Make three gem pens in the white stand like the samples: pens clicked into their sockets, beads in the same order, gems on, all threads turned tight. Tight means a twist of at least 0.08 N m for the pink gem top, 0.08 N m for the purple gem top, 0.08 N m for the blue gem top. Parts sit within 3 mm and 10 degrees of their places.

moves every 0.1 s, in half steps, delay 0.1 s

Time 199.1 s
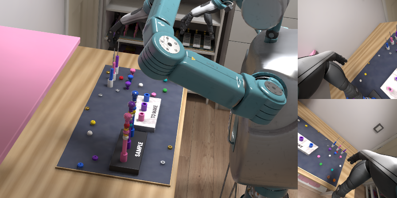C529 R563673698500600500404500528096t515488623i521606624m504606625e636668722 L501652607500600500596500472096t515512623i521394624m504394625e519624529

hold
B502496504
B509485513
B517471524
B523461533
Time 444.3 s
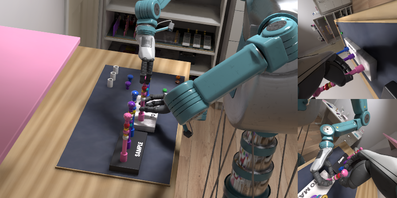C529 R515684618500600501505501400032t515523624i521570625m504570625e544624703 L516713618408537512487500401005t513464623i520444625m503444626e539655529

R500502500500388500500
R498502501500388500500
R498500501500388500500e484484377
R497500499501398502500
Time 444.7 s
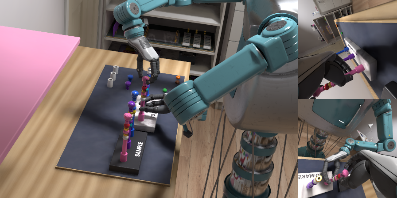C529 R515684618500600500573499432032t515523624i521570625m504570625e540630685 L516713618408537512487500401005t513464623i520444625m503444626e539655529

R497498499503438503500
R498500501503476501500
hold
hold
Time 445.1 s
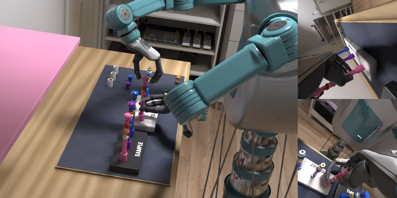C529 R515684618501600499597499474032t515523624i521570625m504570625e539628669 L516713618408537512487501401005t513464623i520444625m503444626e539655529

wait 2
R498502501
hold
R497502499
hold
R498500501
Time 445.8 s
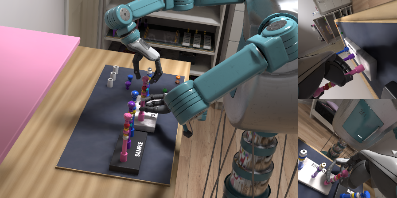C529 R515684618500600500597500474032t515523624i521570625m504570625e539628669 L516713618408537512487501401005t513464623i520444625m503444626e539655529

Lt503469485m502513493
hold
Rt500505500i500496500m500495500
hold
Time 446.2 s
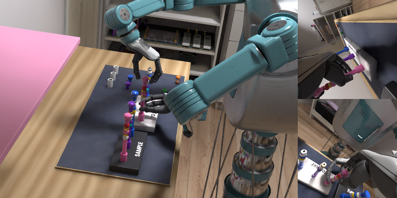C529 R515684618500600500597500474032t515523624i521570625m504570625e539628668 L516713618408537512487501401005t513464623i520444625m503444626e539655529

Ri500496500
Rt500504500i500496500m500495500
Ri500496500m500495500
Rt500503500i500496500m500495500
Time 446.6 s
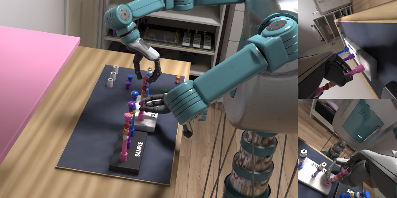C529 R515684618500600500597500474020t515529624i521564625m504564625e539628669 L516713618408537512487501401005t513464623i520444625m503444626e539655529

Rt500503500i500495500m500501500
Rt500501500i500499500m500499500
Rt500505499i499497499m500497499
Rt500504499i499498499
R499502498501526502500t500505499i499496499m500496499
R499502498501566502500i500496499e499502576
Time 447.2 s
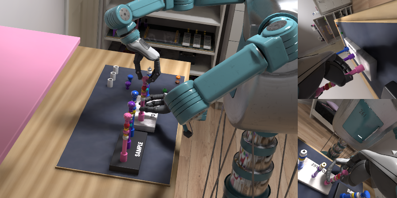C529 R515684618500600500597500474017t515530624i521562625m504562626e539628669 L516713618408537512487501401005t513464623i520444625m503444626e539655529

R500502500500594500500t500505499
R500502500499604498500t500506499i500495499 L501508497
R499502498499606498500t500507498m501496498e522498610
R497502499498606501500
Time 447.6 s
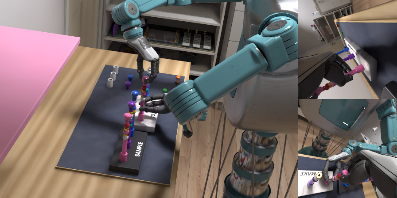C529 R515684618500600501566501425016t515531624i521562625m504562626e540629687 L516713618408537512487501401005t513464623i520444625m503444626e539655529

R497500499498600501500i499495498
R497500499498590501500m500496499e513456553
R497502499498582501500
R497500499498576501500e503430514
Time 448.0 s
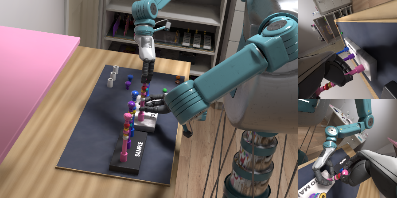C529 R515684617500600501501501400016t515531624i521562625m504562625e544623703 L516713618408537512487501401005t513464623i520444625m503444626e539655529

R498500501499570498500
R498502501499568498500
R498502501500574500500
R498500501501582502500
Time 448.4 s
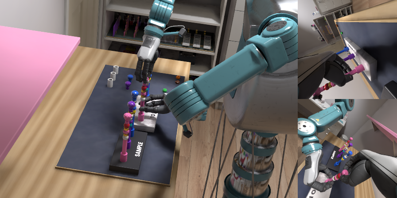C529 R515684617501600501451501413016t515531624i521562625m504561626e545613705 L516713618408537512487501401005t513464623i520444625m503444626e539655529

R496500500498590501500
R496500500498598501500e483524453
R496500500500602500500
R496500500501604502500
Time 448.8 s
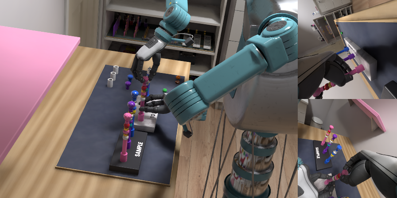C529 R515684617501600500409501459016t515531624i521562625m504561626e542618699 L516713618408537512488501401005t513464623i520444625m503444626e539655529

R496500502501606502500e483524412
R497500503501604502500
R499500503502582499500
R499500503502542499500
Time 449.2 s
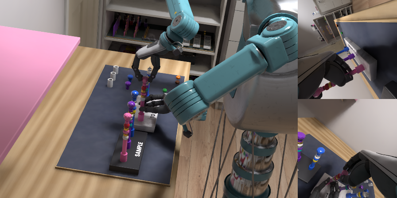C529 R514684617500600499405500533016t515530624i521561625m504561626e539624681 L516713618408537512487501401005t513464623i520444625m503444626e539655529

Ri500497499m500498499
Rt500505499i500498500
Rt500506499i500497500
Rt500505499i500497499
R498500501500496500500t500502500i500499500m500499500
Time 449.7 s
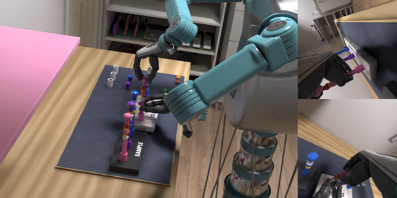C529 R514684617500600500413500550016t515529624i521561626m504561625e539626677 L516713618408537512487501401005t513464623i520444625m503444626e539655529

R498502501500488500500t500500499i500501500m500501500
R500502500500456500500t500499500i500502500m500502500e500480537
R500502500500420500500t500498500i500503500m500503500
R501500502500400500500t500498500i500503500m500503500
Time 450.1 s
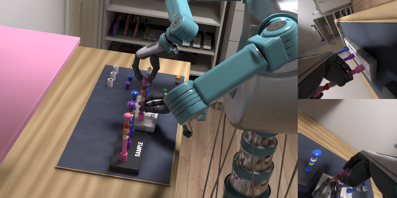C529 R514684617500600500405500530019t516528624i521563625m504562626e539624680 L516713618408537512487501401005t513464623i520444625m503444626e539655529

R501500502500396500500t499495500i500506500m500507500e517474588
R502500499500394500500t499494500m500507500
R502500499499396498500t499497500i500505500
R503500501499402498500e519472551
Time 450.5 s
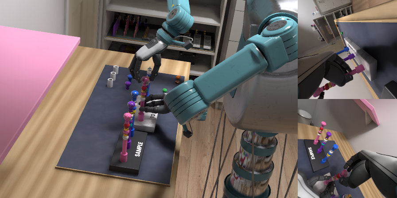C529 R515684617500600501410500457031t515523624i521568625m504569626e542619697 L516713618408537512487501401005t513464623i520444625m503444626e539655529

R503500501497408499500t500501500e512452530
R502500499497418499500
R498498501498430501500
R496496500498436501500
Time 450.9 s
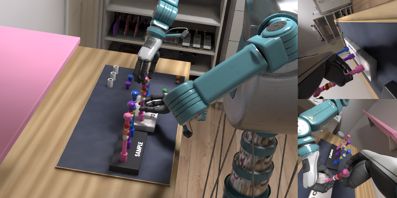C529 R515684617500600501452501412032t515523624i522570625m504571626e545611704 L516713618408537512487501401005t513464623i520444625m503444626e539655529

R496498500500434500500e499550503
R499500498500426500500e499594498
R501502502500418500500
R502502504500410500500
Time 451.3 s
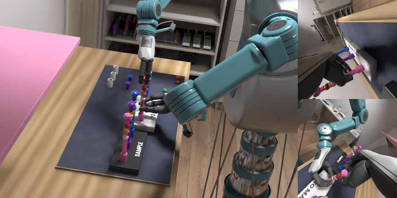C529 R515684617500600500500500400032t515523624i522570625m504571626e544619704 L516713618408537512487501401005t513464623i520444625m503444626e539655529

R500500500500402500500
R500502500500398500500
R500502500500396500500
R498502501501396502500
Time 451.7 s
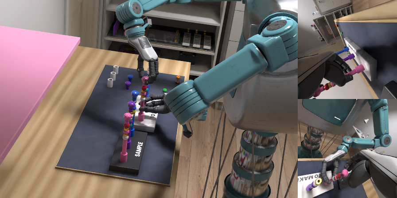C529 R515684618500600500565500424032t515523624i522570625m504571626e541629691 L516713618408537512487501401005t513464623i520444625m503444626e539655529

R498500501503398501500
R498498501503430501500
R498500501503470501500
hold
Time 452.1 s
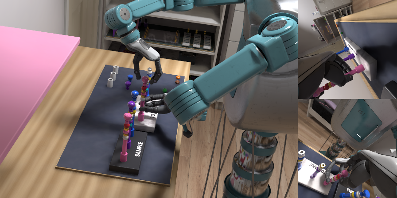C529 R515684618501600499596499473032t515523624i522570625m504571626e539628670 L516713618408537512487501401005t513464623i520444625m503444626e539655529

hold
hold
Rt500505500i500495500m501495500
Rm501494500
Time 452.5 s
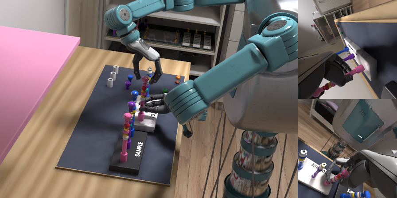C529 R515684618500600500596500474032t515523624i522570625m504570626e540628668 L516713618408537512487501401005t513464623i520444625m503444626e539655529

Rt500505500i500495500m500494500
Rt500505500i500494500m500494500
Rt500504500i500495500m500494500
Rt500504500i500494500m500494500
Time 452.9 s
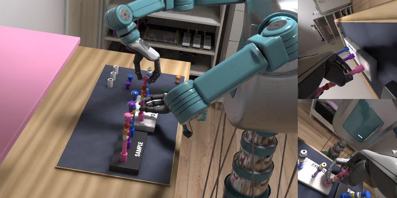C529 R515684618500600500596500474019t515529625i522563626m504563626e540628668 L516713618408537512487501401005t513464623i520444625m503444626e539655529

Rt500499500i500494500m500499499
Rt500504499i499498499m500498499
Rt501509497i499496498m500497498
Ri499497498
R497500499500514500500t500506499i500497499e498494516
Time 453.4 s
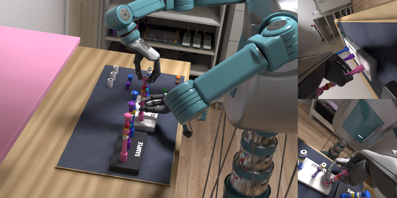C529 R515684618500600500596500474016t515530624i521561626m504562626e540628669 L516713618408537512487501401005t513464623i520444625m503444626e539655529

R499500498500554500500t500505499
R500500500500588500500i500496499
R500500500498602501500t500506499e510504615 Lt505469485
R499500498498604501500t500507498i499495498m500496498
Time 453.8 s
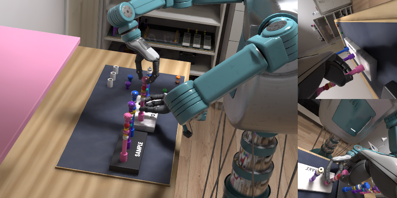C529 R515684618500600501582500443016t515531624i521561625m504562626e539629680 L516713618408537512487501401005t513464623i520444625m503444626e539655529

R497500499500604500500
R497500499498602501500t500507498e522478584
R497500499498594501500
R497500499498584501500i500495499e510442541
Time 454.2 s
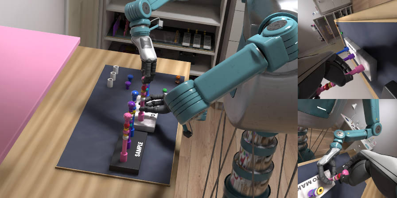C529 R515684618500600501522501402016t515531624i521561625m504562625e543626700 L516713618408537512487501401005t513464623i520444625m503444626e539655529

R496500500498576501500e505430517
R496500500498570501500
R498500501498566501500
R498500501500570500500
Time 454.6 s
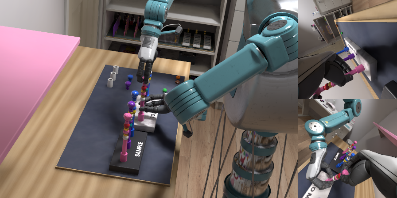C529 R515684617500600501466501406016t516531624i521561625m504562625e545614705 L516713618408537512487501401005t513464623i520444625m503444626e539654529

R496500500500578500500e494512492
R496500500498586501500
R496500500499596503500
R494500500500602500500e480524435
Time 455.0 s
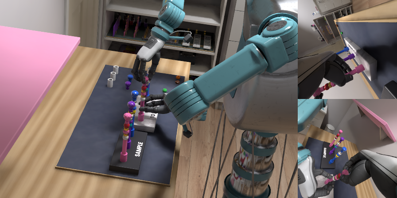C529 R515684617501600500422501437016t516531624i521561625m504562625e544616703 L516713618408537512487501401005t513464623i520444625m503444626e539655529

R494500502500604500500
R496500502501604502500e481518413
R497500503501604502500
R497500503502596499500
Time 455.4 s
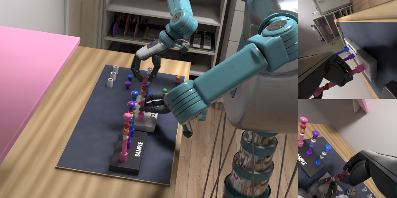C529 R514684617500600499400500506016t516530624i521561625m504562625e540621688 L516713618408537512487501401005t513464623i520444625m503444626e539655529

R499500503502558499500
R499500503503520501500t499508498m501497500
Rt499507498i500497499
R499500503500500500500t499508498
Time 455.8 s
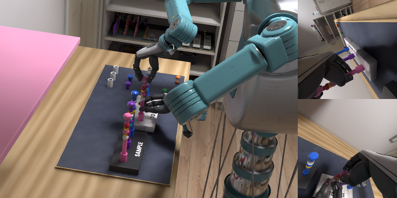C529 R514684617500600500413500549016t515530624i521560625m504562625e539625677 L516713618408537512487501401005t513464623i520444625m503444626e539655529

hold
R499500503500498500500t499504499i500498499m500499499
R499500503500496500500t501500500i499500500m500501500
R498500501500470500500t500499500i500501500e499484524
R500500500500430500500t500499500i500502500m500502500
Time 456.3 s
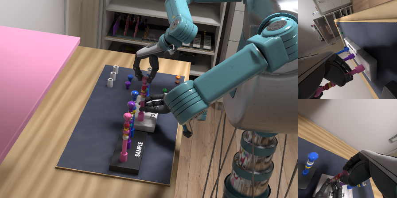C529 R514684617500600500413500549017t515529625i522560625m505562626e539625677 L516713618408537512487501401005t513464623i520444625m503444626e539655529

R501500502500404500500t499498500i500503500m500503500
R503500501502396499500t499497500i500504500m500504500e514472592
R503500501500394500500t499494499i500508500m500508499
R502500499499394498500e522474575
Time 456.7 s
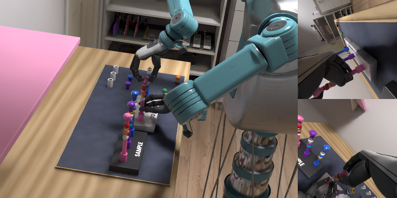C529 R514684617500600500400500492023t516526625i521564625m505565626e540620691 L516713618408537512487500401005t513464623i520444625m503444626e539655529

R503500501499398498500t500498500m500504500
R503500501500404500500e515460537
R503500501498412501500e509450516
R500498500497424499500t500501500
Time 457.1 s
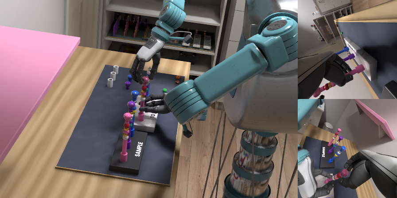C529 R515685617501600502430502428033t515522624i521570625m505571625e544614703 L516713618408537512487500401005t513464623i520444625m503444626e539654529

R498498501497436499500
R497498499498440501500e500528504
R499500498500432500500e497572503
R500500500500422500500e497598493
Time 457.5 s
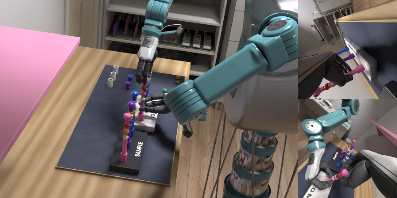C529 R515684617500600501473501404032t515523624i521570625m505571626e544611703 L516713618408537512487501401005t513464623i520444625m503444626e539654529

R501500502500414500500
R501500502500406500500
R500502500500398500500
R498502501500396500500
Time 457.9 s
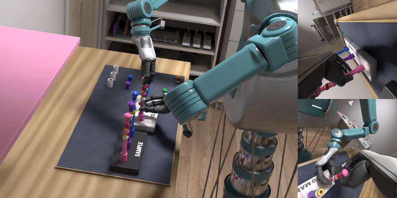C529 R515684618500600501533501406032t515523624i521570625m505571626e543627698 L516713618408537512488500401005t513464623i520444625m503444626e539655529

R498500501500396500500
R500500500501396502500e489488383
R500500500503412501500
R498500501503450501500
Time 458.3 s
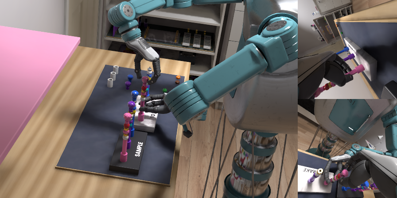C529 R515684618501600499588499453032t515523624i521570625m505571626e539629676 L516713618408537512488500401005t513464623i520444625m503444626e539655529

hold
hold
hold
Rt500502500i500499500m500498500
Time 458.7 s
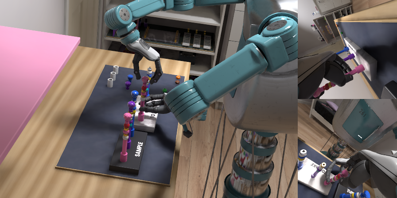C529 R515684618501600500597499474032t515523624i521570625m505571626e539628668 L516713618408537512487500401005t513464623i520444625m503444626e539655529

Rt500505500i500496500m500494500
hold
Rt500504500i500496500m500494500
Rt500504500i500496500m500494499
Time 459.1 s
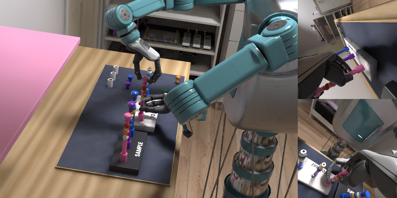C529 R515684618500600500596500474024t515527624i521567625m505565626e539627668 L516713618408537512487501401005t513464623i520444625m503444626e539655529

Rt500504500i500496500m500494500
Rt500501500i500496500m500494500
Rt500499500i500495500m499500500
Ri500495500m500501499
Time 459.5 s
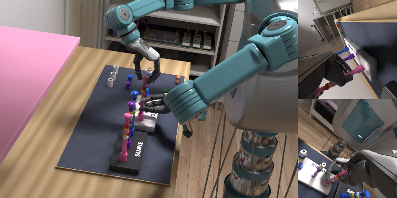C529 R515684618500600500596500474018t515528625i521563625m504561626e539627668 L516713618408537512487501401005t513464623i520444625m503444626e539655529

Rt500503500i499500500m500497499
Rt500507499i499498499m500495499
Rt500508498
R498502501500502500500i500497498
R498502501500534500500i500497499
R500502500501574502500t500505499e498506585
